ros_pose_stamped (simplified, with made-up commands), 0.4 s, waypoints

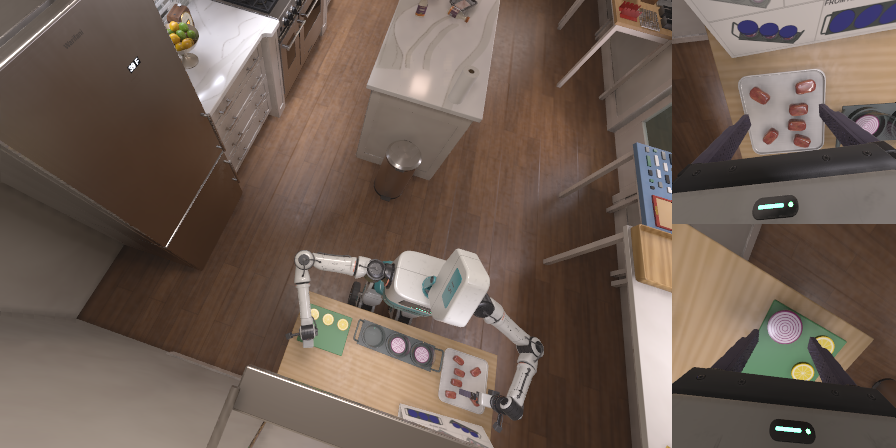R 370 -441 149, 0 1 -100, -94 -33 0, 92. L 410 398 213, 0 0 -100, 3 -100 0, 128. Base. Camera 397 -417 1704, -38 -4 -92, -28 96 8
right_pose: {position: {x: 0.3698, y: -0.4414, z: 0.1485}, orientation: {x: -0.817, y: 0.577, z: 0.003, w: 0.003}}
right_gripper: {position: 0.0918}
left_pose: {position: {x: 0.4101, y: 0.3978, z: 0.2131}, orientation: {x: 1.000, y: 0.013, z: 0.000, w: 0.001}}
left_gripper: {position: 0.1280}
base: {forward: 0.0000, left: 0.0000, turn_left: 0.000}

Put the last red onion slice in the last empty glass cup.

right_pose: {position: {x: 0.3723, y: -0.4486, z: 0.0972}, orientation: {x: -0.816, y: 0.578, z: 0.000, w: -0.001}}
left_pose: {position: {x: 0.4101, y: 0.3979, z: 0.2129}, orientation: {x: 1.000, y: 0.013, z: 0.000, w: 0.001}}
base: {forward: 0.0001, left: 0.0000, turn_left: 0.000}
